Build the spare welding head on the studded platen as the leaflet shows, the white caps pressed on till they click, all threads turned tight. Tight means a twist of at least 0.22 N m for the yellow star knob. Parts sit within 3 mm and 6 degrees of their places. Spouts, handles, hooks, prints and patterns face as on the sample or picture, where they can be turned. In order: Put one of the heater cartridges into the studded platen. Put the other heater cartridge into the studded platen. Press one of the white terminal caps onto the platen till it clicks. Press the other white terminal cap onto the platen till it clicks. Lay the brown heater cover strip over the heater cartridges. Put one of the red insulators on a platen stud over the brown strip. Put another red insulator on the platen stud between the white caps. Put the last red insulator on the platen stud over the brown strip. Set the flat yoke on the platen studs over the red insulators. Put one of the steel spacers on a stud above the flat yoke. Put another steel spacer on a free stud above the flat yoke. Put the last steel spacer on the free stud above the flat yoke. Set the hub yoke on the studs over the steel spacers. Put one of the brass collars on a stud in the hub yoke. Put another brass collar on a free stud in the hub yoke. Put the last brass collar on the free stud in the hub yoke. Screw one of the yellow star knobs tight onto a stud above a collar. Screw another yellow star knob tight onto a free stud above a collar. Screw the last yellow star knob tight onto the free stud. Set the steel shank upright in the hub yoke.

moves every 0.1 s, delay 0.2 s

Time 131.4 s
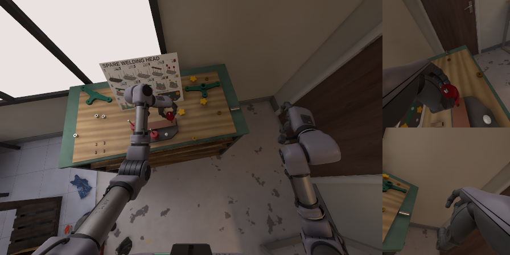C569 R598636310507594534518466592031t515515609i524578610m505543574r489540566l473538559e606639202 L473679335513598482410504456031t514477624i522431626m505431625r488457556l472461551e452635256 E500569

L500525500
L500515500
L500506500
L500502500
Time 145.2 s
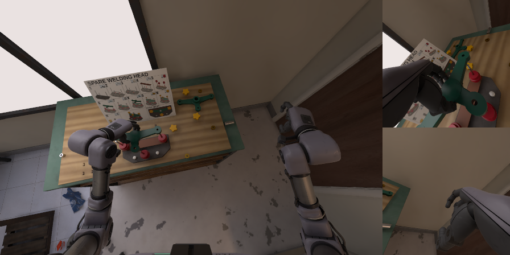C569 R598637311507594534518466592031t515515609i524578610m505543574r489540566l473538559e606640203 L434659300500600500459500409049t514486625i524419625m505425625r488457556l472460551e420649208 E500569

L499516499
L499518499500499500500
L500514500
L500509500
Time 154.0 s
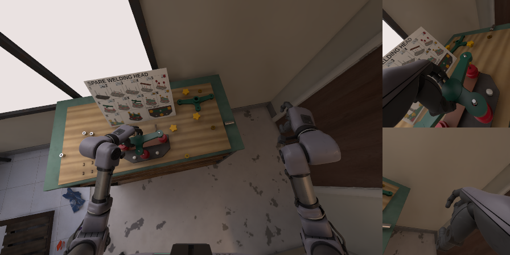C569 R598637311507594534518466592031t515515609i524578610m505543574r489540566l473538559e606640203 L433674299509600498464502407048t514485624i524419625m505426625r488457556l472460551e418649201 E500569

hold
hold
hold
L499500500500500498500
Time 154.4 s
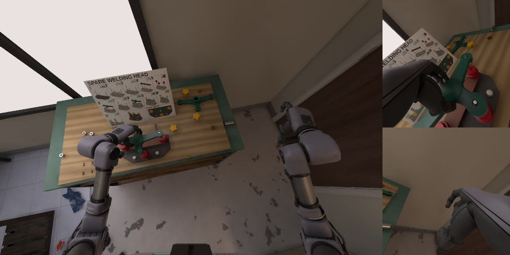C569 R598637311507594534518466592031t515515609i524578610m505543574r489540566l473538559e606640203 L433673299509600498464501407048t514485624i524419625m505426625r488457556l472460551e418648201 E500569

L499502500499499497500t504461488
L499501500499499497500
hold
hold
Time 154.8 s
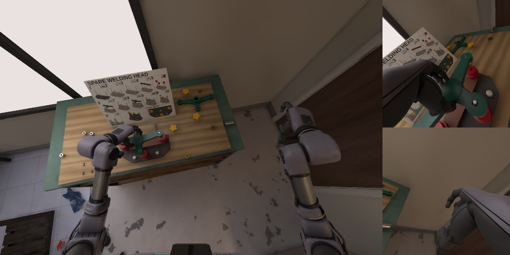C569 R598637311507594534518466592031t515515609i524578610m505543574r489540566l473538559e606640203 L433674299512599498466502406048t514485624i524419625m505426625r488457556l472460551e416648200 E500569

hold
L500499501500500500500
L500499501500499500500
hold
L500498500
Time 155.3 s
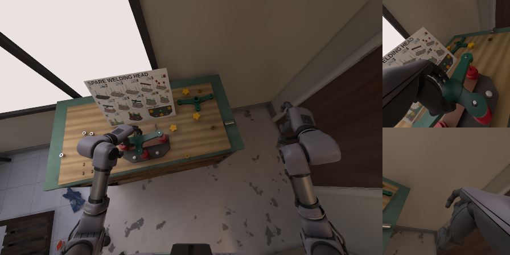C569 R598637311507594534518466592031t515515609i524578610m505543574r489540566l473538559e606640203 L433674300512599498466502406048t514485624i524419625m505426625r488457556l472460551e416648200 E500569

hold
hold
L499498500500499500500t506461488
hold
hold
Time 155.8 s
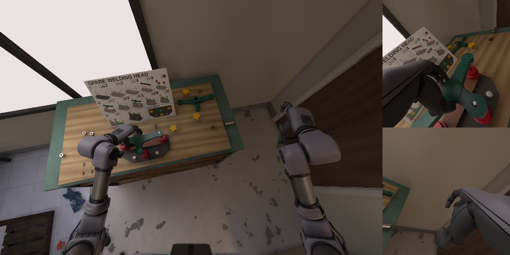C569 R598637311507594534518466592031t515515609i524578610m505543574r489540566l473538559e606640203 L433674299512599498467502406047t514485624i524419625m505426625r488457556l472460551e417648200 E500569

hold
L500501501
L500502500
L500503500
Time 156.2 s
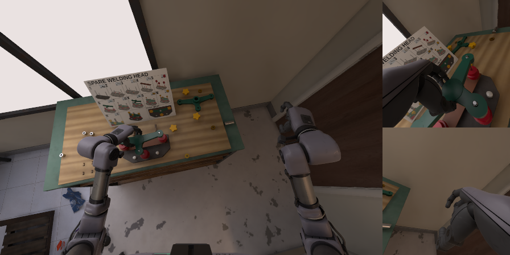C569 R598637311507594534518466592031t515515609i524578610m505543574r489540566l473538559e606640203 L433674299512599498467502406047t514485624i524419625m505426625r488457556l472460551e417648200 E500569

L500502500
L500502500
L500501500500499500500
hold
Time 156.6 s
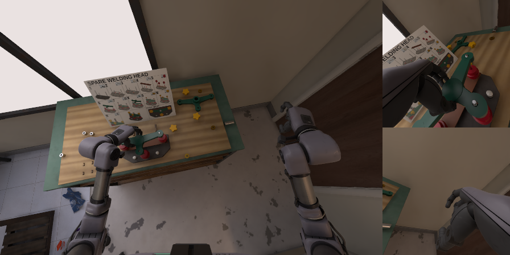C569 R598637311507594534518466592031t515515609i524578610m505543574r489540566l473538559e606640203 L433676300512599498467502405047t515485624i524419625m505427625r488457556l472460551e417648200 E500569

L500500500500500500500
hold
hold
L500495500
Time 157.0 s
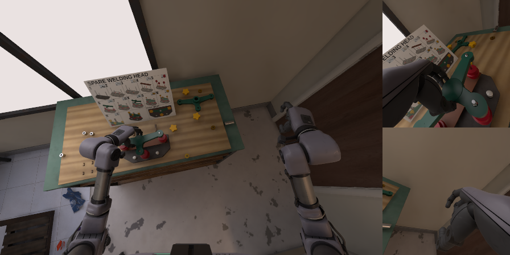C569 R598637311507594534518466592031t515515609i524578610m505543574r489540566l473538559e606640203 L433676299512599498468502405047t515485624i524419625m505427625r488457556l472460551e418648199 E500569

L500492500
L500491501
L500491501
hold
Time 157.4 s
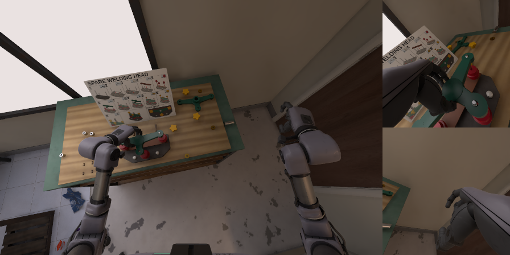C569 R598637311507594534518466592031t515515609i524578610m505543574r489540566l473538559e606640203 L433674299512599498468502405047t515485624i524419625m505427625r488457556l472460551e417648200 E500569

hold
L500498500
hold
L499499500500500499500
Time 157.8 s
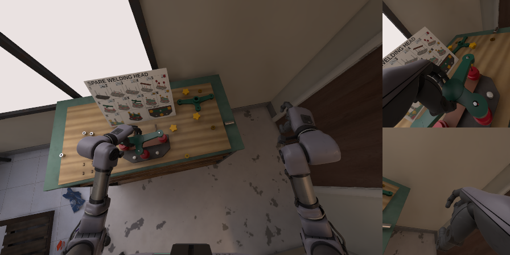C569 R598637311507594534518466592031t515515609i524578610m505543574r489540566l473538559e606640203 L433673299512599498468502405047t515485624i524419625m505427625r488457556l472460551e417648200 E500569

L499500500500500497500
L497502500499500496500
L498501501499500497500
hold
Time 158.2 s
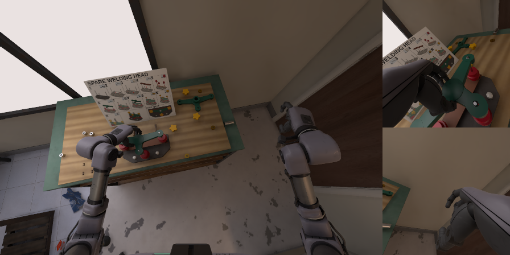C569 R598637311507594534518466592031t515515609i524578610m505543574r489540566l473538559e606640203 L432674299515599498468503405047t515485624i524419625m505427625r488457556l472460551e414647200 E500569

hold
hold
L499498500501499500500
hold
